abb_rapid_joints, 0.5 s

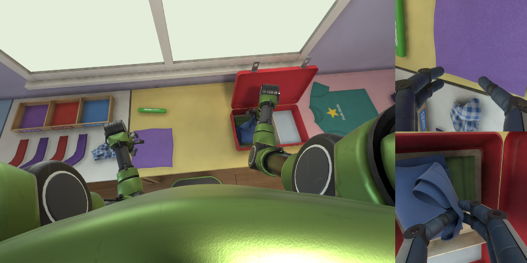R joints 21 12 74 -11 -112 -23, 482 -384 108, 20 0 -98, 98 0 20, 0, tips 0 -12 143, 12 4 146, -12 3 146. L joints 18 -9 97 -6 -107 -19, 396 319 103, 34 0 -94, -94 0 -34, 54, tips 0 36 145, 12 -35 146, -12 -35 147. Torso joints 761. Base. Head -6 69. Camera 89 -6 1001, 36 -4 -93, -10 -100 0
T_ROB_R: MoveAbsJ [21.0,12.1,73.7,-10.5,-111.9,-22.6], vmax, fine, tool0;
T_ROB_R: g_MoveTo 0.0;
T_ROB_R: Set_thumb [0.0,-11.7,142.5];
T_ROB_R: Set_index [11.5,3.8,145.9];
T_ROB_R: Set_middle [-11.5,3.2,145.9];
T_ROB_L: MoveAbsJ [18.0,-9.0,97.0,-6.3,-106.9,-18.9], vmax, fine, tool0;
T_ROB_L: g_MoveTo 54.2;
T_ROB_L: Set_thumb [0.0,36.2,145.3];
T_ROB_L: Set_index [11.5,-35.0,146.4];
T_ROB_L: Set_middle [-11.5,-35.1,146.9];
Set_torso [761.5];
Set_base [0.0,0.0,0.0];
Set_head [-5.6,68.8];

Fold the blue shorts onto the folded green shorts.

T_ROB_R: MoveAbsJ [19.5,18.9,59.6,-11.1,-109.0,-20.2], vmax, fine, tool0;
T_ROB_R: Set_thumb [0.0,5.3,134.5];
T_ROB_R: Set_index [11.5,-12.1,137.3];
T_ROB_R: Set_middle [-11.5,-11.5,137.1];
T_ROB_L: g_MoveTo 54.5;
T_ROB_L: Set_thumb [0.0,36.4,145.3];
T_ROB_L: Set_index [11.5,-35.3,146.4];
T_ROB_L: Set_middle [-11.5,-35.3,146.9];
Set_base [-0.2,0.0,0.0];
Set_head [-5.5,68.8];
